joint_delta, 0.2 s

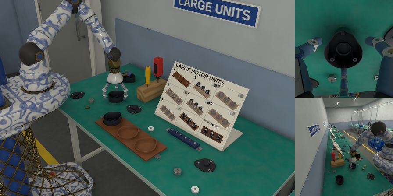R joints -17 53 -43 117 64 38 63, 442 -125 32, 0 1 -100, -69 -72 -1, 105, tips 0 -61 146, 52 30 146, -53 31 146. Torso joints 590. Base. Camera -415 -1290 871, 59 62 -51, 73 -69 1

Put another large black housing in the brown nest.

R501499501501502498498495t500505500i497498500m503498500 B500500500
